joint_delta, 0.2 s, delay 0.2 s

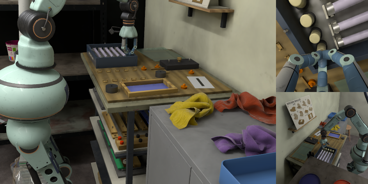R joints -24 29 105 -3 42 -12, 444 195 73, 0 0 -100, 79 61 0, 0, tips 0 -4 145, 5 4 145, -4 4 146. Torso joints 315. Base. Camera -3 -1356 495, 29 88 -37, 95 -30 3

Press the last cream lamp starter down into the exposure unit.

R501518502498480501566t500539463i457475441m544473440 B500500500
